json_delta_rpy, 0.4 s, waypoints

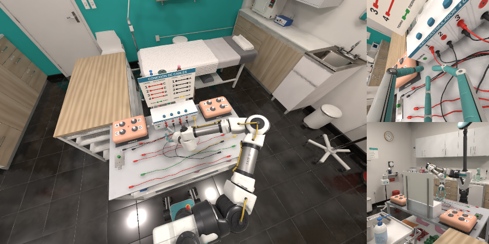R 626 -27 121, 72 38 -58, -50 -30 -81, 26, tips 0 -19 199, 17 10 200, -17 10 200. Base. Camera 145 -26 974, 53 -15 -84, -27 -96 0

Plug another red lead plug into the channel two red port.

{"arm": {"position": {"x": -57.2, "y": 104.7, "z": -1.2}, "rotation": {"roll": -1.0, "pitch": 1.8, "yaw": 29.8}, "index": {"index_x": 0.0, "index_y": -0.1, "index_z": 0.0}, "middle": {"middle_x": 0.0, "middle_y": -1.0, "middle_z": 0.0}}}
